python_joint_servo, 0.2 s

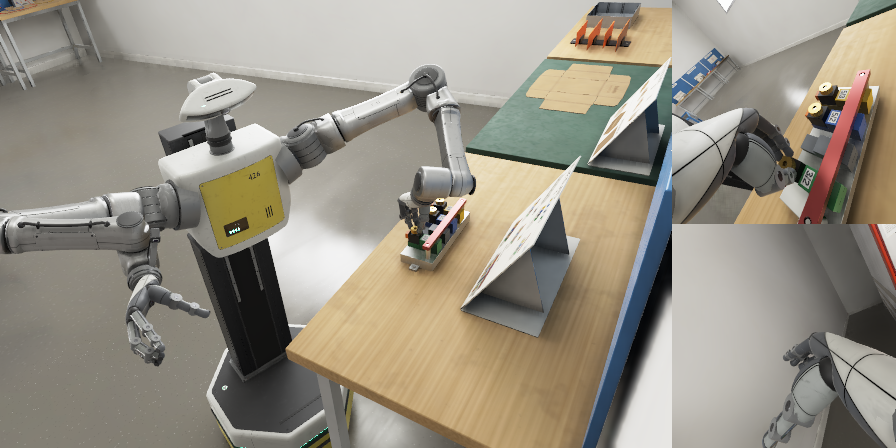R joints -50 114 65 144 -152 70 -11, 530 -324 301, 85 42 -31, 48 -86 17, 104, tips 9 -10 133, 25 112 135, 7 113 135, -11 113 131. L joints 98 85 -112 110 -64 98 21, 392 382 94, 1 -2 -100, 97 -25 1, 16, tips 16 -35 133, 26 -65 134, 7 -69 135, -11 -44 63. Torso joints 676. Base. Camera 1237 -405 935, -70 43 -57, 59 80 -11
right.servo_j([-0.868, 1.996, 1.136, 2.515, -2.646, 1.225, -0.195])
right.gripper.move(0.104)
right.move_thumb(0.009, -0.010, 0.133)
right.move_index(0.025, 0.112, 0.135)
right.move_middle(0.007, 0.113, 0.135)
right.move_ring(-0.011, 0.113, 0.131)
left.servo_j([1.715, 1.483, -1.947, 1.928, -1.113, 1.715, 0.363])
left.gripper.move(0.016)
left.move_thumb(0.016, -0.035, 0.133)
left.move_index(0.026, -0.065, 0.134)
left.move_middle(0.007, -0.069, 0.135)
left.move_ring(-0.011, -0.044, 0.063)
torso.move(0.676)
base.move(0.000, 0.000, 0.000)

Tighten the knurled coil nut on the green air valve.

right.servo_j([-0.868, 1.995, 1.136, 2.518, -2.649, 1.225, -0.193])
left.servo_j([1.743, 1.441, -1.909, 2.055, -1.336, 1.779, 0.076])
left.gripper.move(0.002)
left.move_thumb(0.016, -0.048, 0.129)
left.move_index(0.025, -0.062, 0.133)
left.move_middle(0.007, -0.063, 0.132)
left.move_ring(-0.011, -0.045, 0.062)
torso.move(0.677)
